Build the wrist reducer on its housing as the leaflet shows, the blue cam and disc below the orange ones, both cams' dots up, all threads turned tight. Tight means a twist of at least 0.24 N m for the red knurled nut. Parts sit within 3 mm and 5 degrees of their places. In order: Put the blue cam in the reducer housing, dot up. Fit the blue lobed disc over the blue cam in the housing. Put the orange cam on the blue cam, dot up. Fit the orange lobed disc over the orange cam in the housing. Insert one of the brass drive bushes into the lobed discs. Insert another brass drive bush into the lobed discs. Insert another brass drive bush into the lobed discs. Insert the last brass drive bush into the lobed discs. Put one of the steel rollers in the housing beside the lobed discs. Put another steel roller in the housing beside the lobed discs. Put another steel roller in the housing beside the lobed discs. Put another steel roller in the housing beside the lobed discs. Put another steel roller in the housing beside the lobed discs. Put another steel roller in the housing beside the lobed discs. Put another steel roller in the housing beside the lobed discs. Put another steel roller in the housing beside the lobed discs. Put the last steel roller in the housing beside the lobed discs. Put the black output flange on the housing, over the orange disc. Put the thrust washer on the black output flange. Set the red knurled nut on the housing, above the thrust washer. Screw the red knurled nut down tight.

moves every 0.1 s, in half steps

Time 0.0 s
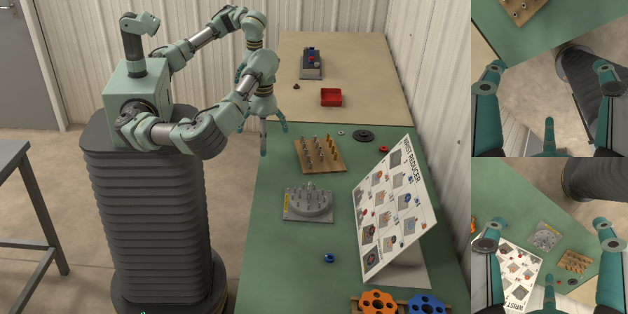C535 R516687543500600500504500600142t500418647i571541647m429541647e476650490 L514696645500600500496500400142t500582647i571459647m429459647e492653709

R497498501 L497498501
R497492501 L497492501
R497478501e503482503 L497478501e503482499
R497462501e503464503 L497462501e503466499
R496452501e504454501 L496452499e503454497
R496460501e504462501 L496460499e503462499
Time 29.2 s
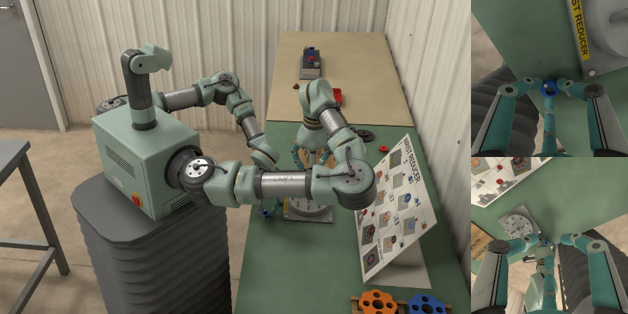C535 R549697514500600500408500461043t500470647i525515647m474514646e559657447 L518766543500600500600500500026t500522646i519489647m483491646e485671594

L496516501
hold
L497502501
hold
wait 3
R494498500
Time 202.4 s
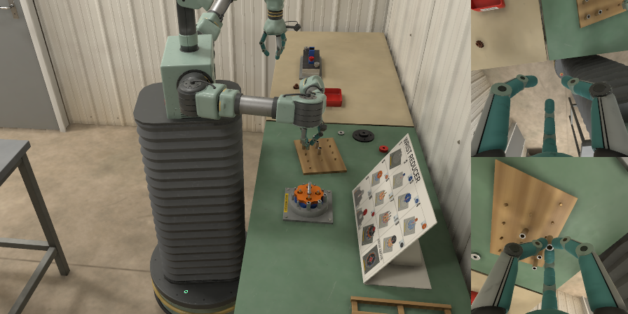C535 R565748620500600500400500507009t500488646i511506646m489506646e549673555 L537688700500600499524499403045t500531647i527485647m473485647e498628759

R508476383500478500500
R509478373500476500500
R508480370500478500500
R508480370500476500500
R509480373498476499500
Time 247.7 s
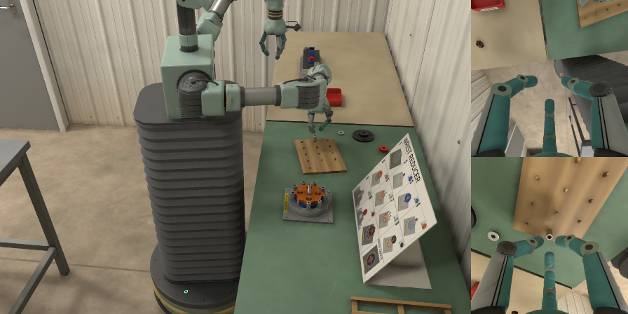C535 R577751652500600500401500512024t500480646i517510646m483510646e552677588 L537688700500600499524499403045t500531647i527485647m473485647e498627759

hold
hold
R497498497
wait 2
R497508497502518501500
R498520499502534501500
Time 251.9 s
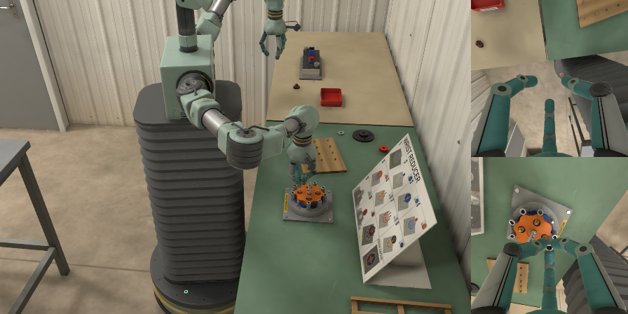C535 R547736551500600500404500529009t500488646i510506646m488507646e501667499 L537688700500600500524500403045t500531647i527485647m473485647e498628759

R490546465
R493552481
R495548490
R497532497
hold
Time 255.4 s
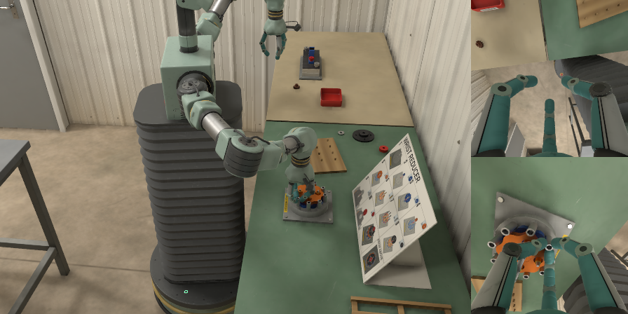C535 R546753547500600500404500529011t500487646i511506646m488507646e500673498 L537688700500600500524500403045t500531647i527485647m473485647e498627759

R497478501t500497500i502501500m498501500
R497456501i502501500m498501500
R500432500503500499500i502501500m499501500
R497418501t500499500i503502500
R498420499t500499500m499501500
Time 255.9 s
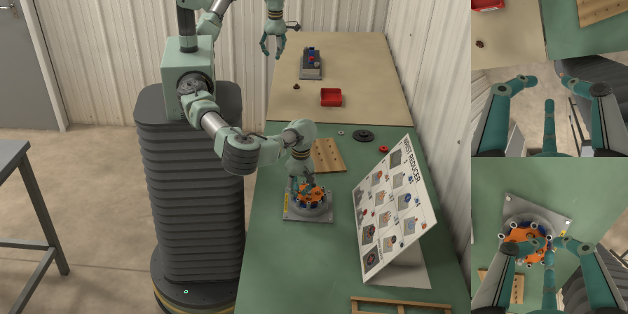C535 R546744546500600500404500529017t500484646i514507646m485508646e497670497 L537688700500600500524500403045t500531647i527485647m473485647e498627759

R497432501t500499500
R497458501t500499500
hold
R497494501
hold
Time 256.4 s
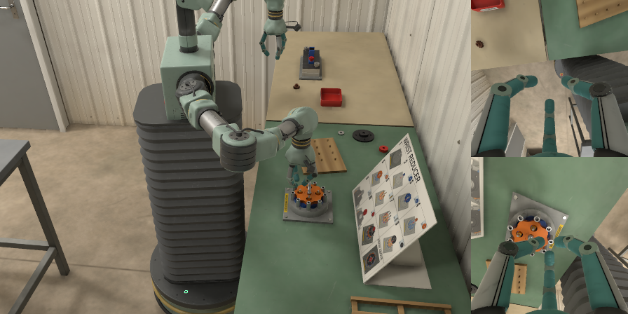C535 R546735547500600500404500528019t500483646i515509646m485509646e496667497 L537688700500600500524500403045t500531647i527485647m473485647e498627758

hold
B500500504
B500501516
B501502533
B502502549
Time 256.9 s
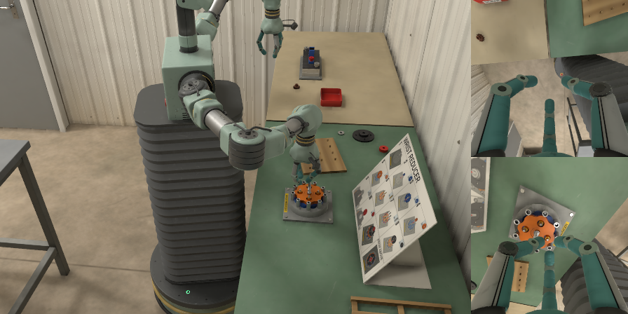C535 R551735552500600500403500523019t500483646i515509646m485509646e502667500 L533688705500600500530500405045t500531647i527485647m473485647e493627761

B502503562
B502504570
B502504574
B502503572
B501503566
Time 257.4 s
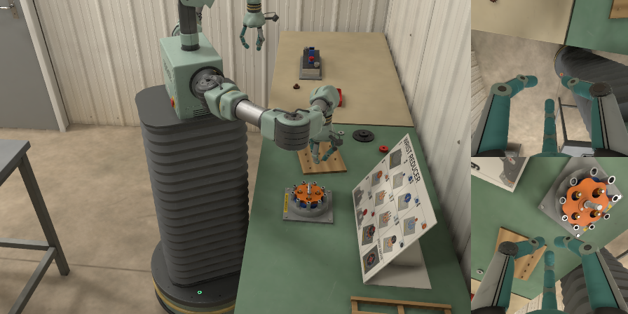C535 R568735579500600500400500501019t500483646i515509646m485509646e534667517 L517688724500600499550499414045t500531647i527485647m473485647e463628769

B501503554
B501502539
B501501521
B500500512
B501501517
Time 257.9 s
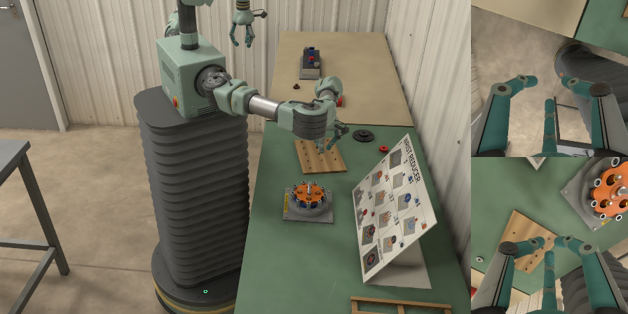C535 R574735595500600500401500488019t500483646i515509646m485509646e548667530 L506688732500600500561499421045t500531647i527485647m473485647e447628771

R499498497 B502501533
B502502550
B502502562
B503503570
B504502573
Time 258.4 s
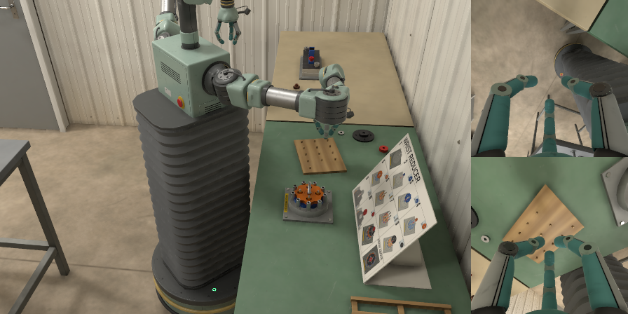C535 R581735622500600500405500469019t500483646i515509646m485509646e566667549 L487688743500600500575500434045t500531647i527485647m473485647e424628769

B503502571
B503502564
B502502552
B502501537
B501501520
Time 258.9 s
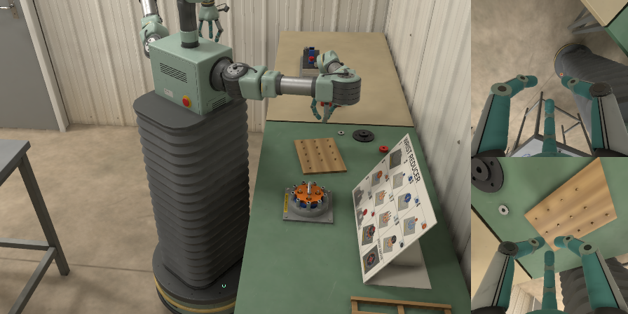C535 R583735647500600500412500452019t500483646i515509646m485509646e583667576 L468688749501600500586499449045t500531647i527485647m473485647e399628762

hold
hold
hold
hold
hold
hold
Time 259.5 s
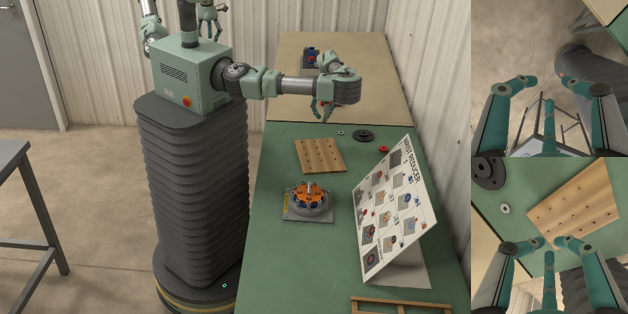C535 R583735648500600500413500452019t500483646i515509646m485509646e583667578 L467688749500600500586500450045t500531647i527485647m473485647e398627762

R517506505500506500500t500493500i506504500m494504500
R538516512500512500500t500485500i513508500m487508500
R569530522500520500500
R589540531500524500500
R604546535501528498500
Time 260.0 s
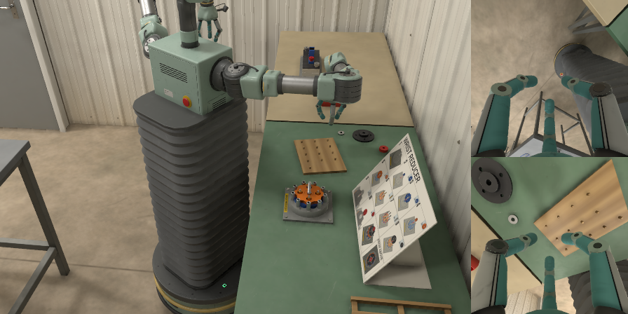C535 R593740651499600500408500460047t500468646i527516646m473516646e585668582 L467688749500600500586500450045t500531647i527485647m473485647e398627762

R610548537501530498500
R612548538501532498500
R612548538501532498500
R610548537501532498500
R604544535501530498500
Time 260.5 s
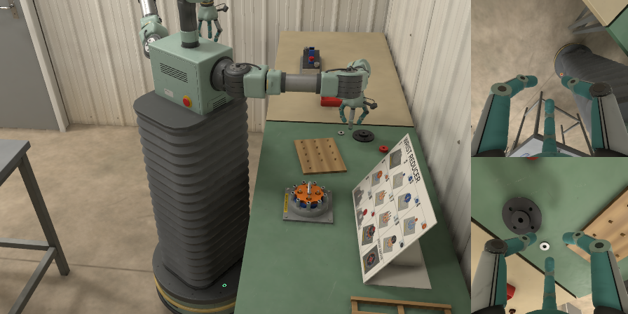C535 R617751659499600500402499482050t500468646i528516646m472517646e589673597 L468688749500600500586500450045t500531647i527485647m473485647e398627762

R585536529501526498500
R564526523501518498500
R536514512501512498500
hold
hold
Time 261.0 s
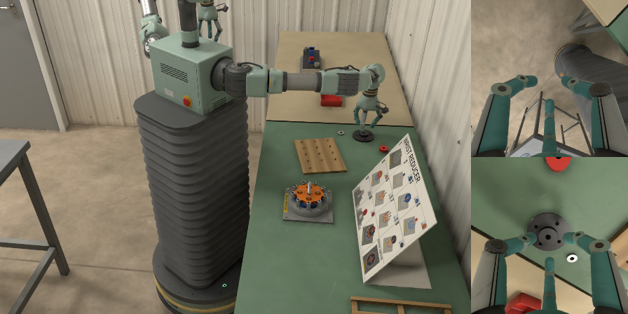C535 R631757663499600500400499496050t500468646i528516646m472517646e590678609 L468688749500600500586500450045t500531647i527485647m473485647e398627762

hold
hold
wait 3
R497496501
hold
hold
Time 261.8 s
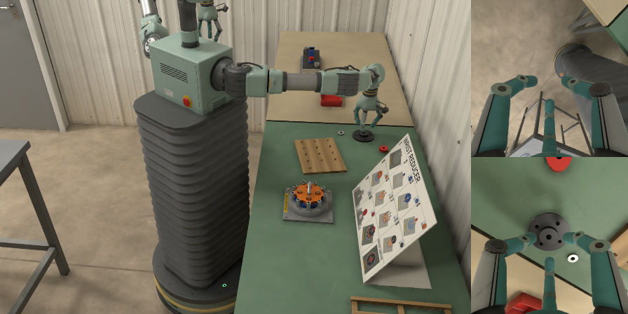C535 R631757664500600500400500496050t500468646i528516646m472517646e590678609 L467688749500600500586500450045t500531647i527485647m473485647e398627762

hold
R498510499
R499524497
R499536497501502498500
R498536499
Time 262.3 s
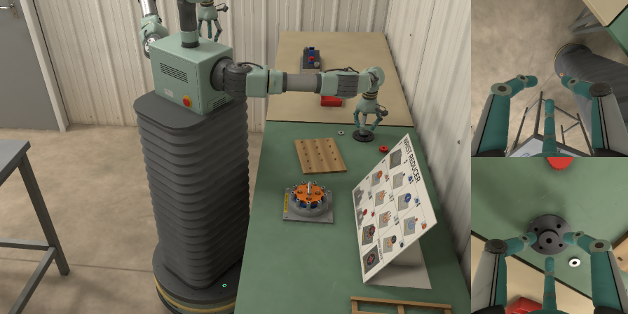C535 R631762663500600500400500497050t500468646i528516646m472517646e590680610 L467688749500600500586500450045t500531647i527485647m473485647e398627762

R498532499
R498524499500500500500t500503500i497498500m503498500
Rt500504500
R498504499500498500500i496498500m503498500
Rt500504500i496498500m503498500
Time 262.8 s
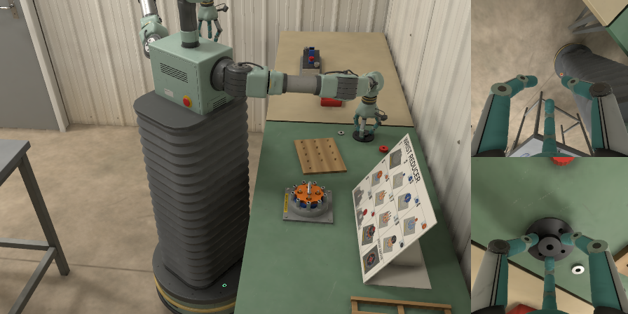C535 R631766664500600500400500497043t500471646i525515646m474515646e590683611 L467688749500600500586500450045t500531647i527485647m473485647e398627762

Rt500504500i496498500m503498500
R496496499500498500500i496498500m503498500
Ri501500500m503498500
R496496499500498500500t500502499i497498499m503498499
R497494497500498500500t500509497i488493495m511494496
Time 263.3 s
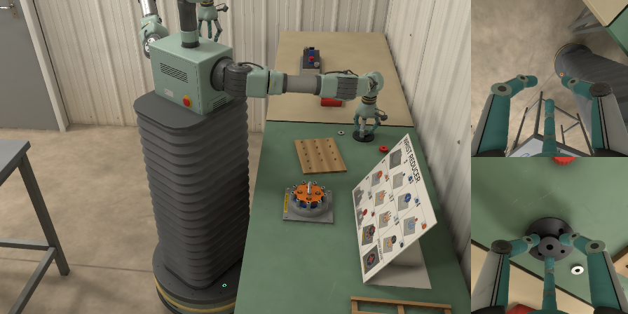C535 R631766664500600500400500495037t500474646i523513646m477513646e590683611 L468688749500600500586500450045t500531647i527485647m473485647e398627762

R497476497t500512495i484491492m515492493
R494456494i485491493
R488440484501502498500t500512495i485491493m515492493
R476438469t500511496i486492494m514493494
R461446445500504500500t500512495i484490492m516491492e497462430
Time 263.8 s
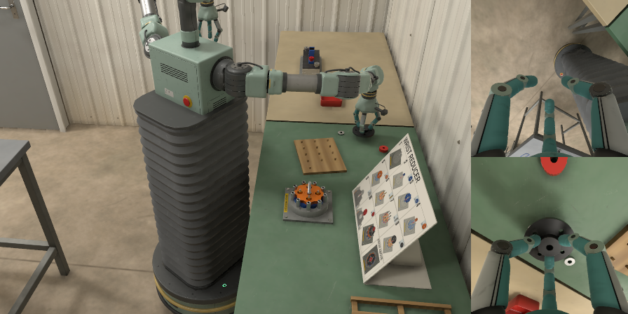C535 R629757660501600500400501495034t500475646i521513646m478512646e590678606 L468688749500600500586500450045t500531647i527485647m473485647e398627762

R447458424t500514494i482489491m518490491
R436466406t500516494i480488490m520489490
R429468395499502502500
R425468392t500516493i481488490
R423470392499502502500
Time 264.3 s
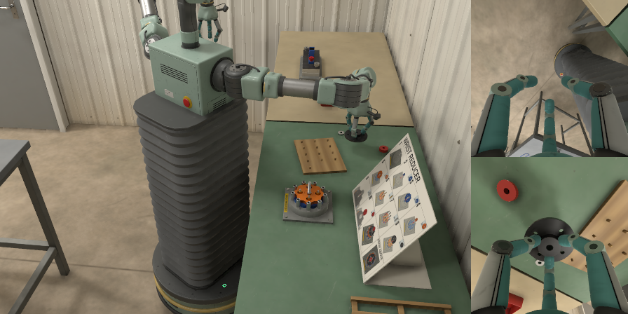C535 R615750640501600500400501497033t500476646i521513646m478512646e585673581 L468688749500600500586500450045t500531647i527485647m473485647e398628762

R423470392500502500500
R423468392
R423468392500504500500
R423468392
R423468392
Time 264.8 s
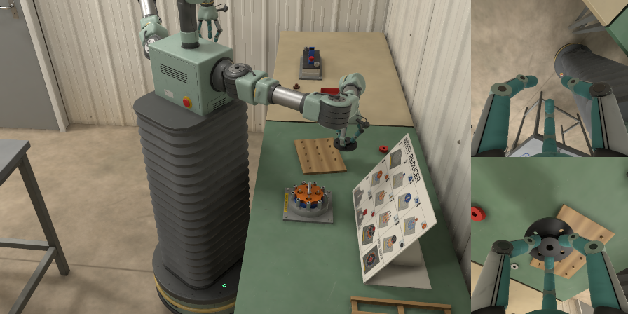C535 R599744617501600501400501499033t500476646i521513646m478512646e570675555 L468688749500600500586500450045t500531647i527485647m473485647e398628762

R423470392497502501500
R425470392
R423470392499502502500e393520413
R423468392499502502500e387518420
R423468392e379512426
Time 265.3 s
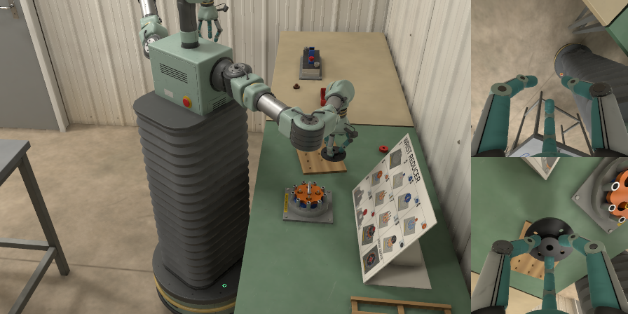C535 R583738593501600501400501500033t500476646i521513646m478512646e548679534 L468688749500600500586500450045t500531647i527485647m473485647e398628762

R425470392500502500500e374500434
R425470392e369496443
R425470392498504499500e363490450
R425468394
R428472397
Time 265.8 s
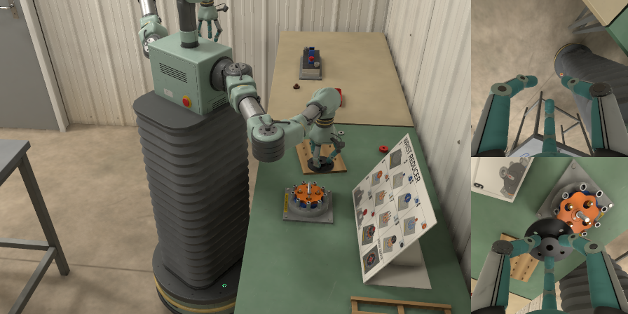C535 R567733570501600500400501502033t500476646i521513646m478512646e518679522 L468688749500600500586500450045t500531647i527485647m473485647e398627762

R433476407499502502500
R447492424e401486489
R459510443e426500495
R476530465e456516501
R487538481i482487490m521490490
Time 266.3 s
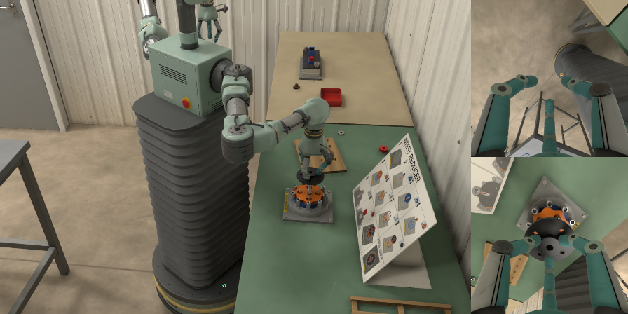C535 R557734556500600500400500503033t500476646i521513646m478512646e497677520 L467688749500600500586500449045t500531647i527485647m473485647e398628762

R496528494
R497518497
hold
R496496499
hold
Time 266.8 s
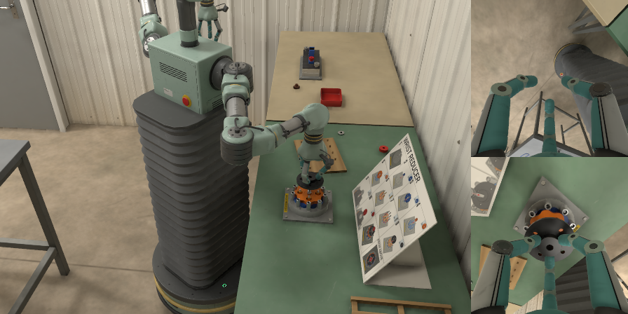C535 R557737556500600500400500503033t500476646i521512646m479513646e496678520 L468688749500600500586500450045t500531647i527485647m473485647e398627762

hold
R497500501
R497502501501498498500
R497506501
R498508499
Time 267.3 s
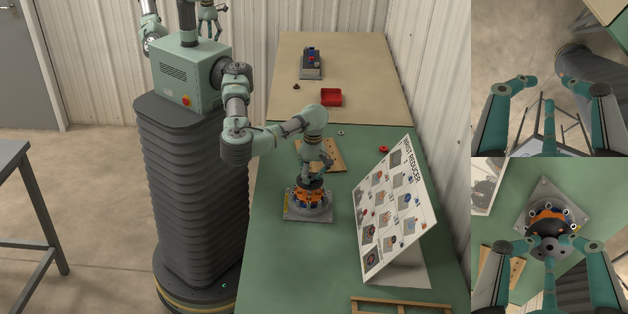C535 R557738556501600500400501502033t500476646i521512646m479513646e496679520 L468688749500600500586500450045t500531647i527485647m473485647e398627762

R498510499
R498512499
R498512499i481488490m519489490
R498512499
R498510499
